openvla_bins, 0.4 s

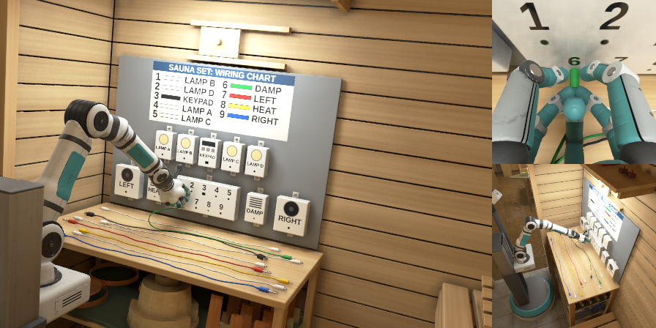R -261 156 1942, 21 52 83, 28 78 -56, 20, tips 0 -24 147, 24 -8 147, 3 9 145, 13 -17 93, -8 1 145. Base. Camera 609, 11 -98 -17

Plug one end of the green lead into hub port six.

125 132 121 128 128 128 27 128 128 128 128 128 128 128 128 128 128 128 128 128 128 128 128 128 128
